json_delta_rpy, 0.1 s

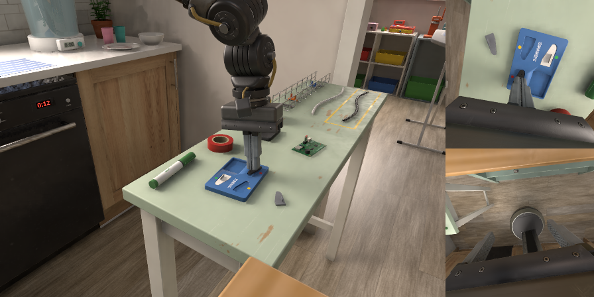R 457 17 279, 0 0 -100, 0 -100 0, 110. L 574 612 26, 14 -9 -99, -99 -1 -14, 0. Camera 750 105 341, -38 79 -47, 89 45 2

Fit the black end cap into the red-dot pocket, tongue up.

{"left": {"position": {"x": -1.3, "y": 0.9, "z": -0.5}, "rotation": {"roll": 0.2, "pitch": 0.4, "yaw": -0.5}}}
